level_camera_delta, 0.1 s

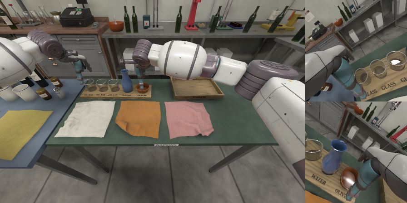R -71 417 600, 0 100 0, -7 0 100, 86, tips 21 -14 152, 22 130 153, 8 54 97. L -424 381 603, 1 100 0, 4 0 -100, 86, tips 21 14 152, 22 -130 153, 8 -55 93. Base. Head 0 46. Camera 1333, 0 72 70, 100 0 0

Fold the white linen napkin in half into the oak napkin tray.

R500500500500500500499t500500500i500500500m500500495 L500500500500500500499t500499500i500500501m500500500 B500500500
